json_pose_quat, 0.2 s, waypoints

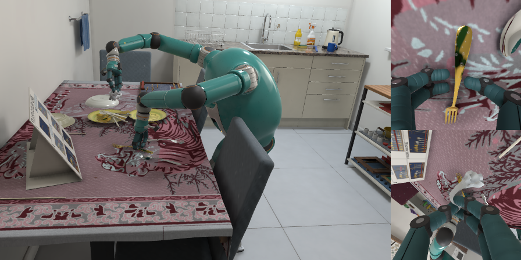R 611 -80 225, 5 66 -75, -65 -55 -52, 0, tips 0 -4 145, 12 4 147, -12 3 148. L 533 148 9, 14 2 -99, 51 86 9, 21, tips 0 20 130, 12 -18 130, -12 -18 130. Base. Camera 744 1532 690, -30 -87 -38, -95 31 6
{"right": {"position": [0.611, -0.080, 0.225], "rotation": [0.339, -0.873, 0.335, 0.102], "gripper": 0.000, "thumb": [0.000, -0.004, 0.145], "index": [0.012, 0.004, 0.147], "middle": [-0.012, 0.003, 0.148]}, "left": {"position": [0.533, 0.148, 0.009], "rotation": [0.063, 0.266, 0.961, 0.028], "gripper": 0.021, "thumb": [0.000, 0.020, 0.130], "index": [0.012, -0.018, 0.130], "middle": [-0.012, -0.018, 0.130]}, "base": [0.000, 0.000, 0.000]}

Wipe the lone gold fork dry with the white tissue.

{"right": {"thumb": [0.000, 0.008, 0.139], "index": [0.012, -0.007, 0.142], "middle": [-0.012, -0.011, 0.141]}, "left": {"position": [0.533, 0.148, 0.014], "gripper": 0.022, "thumb": [0.000, 0.021, 0.130]}}
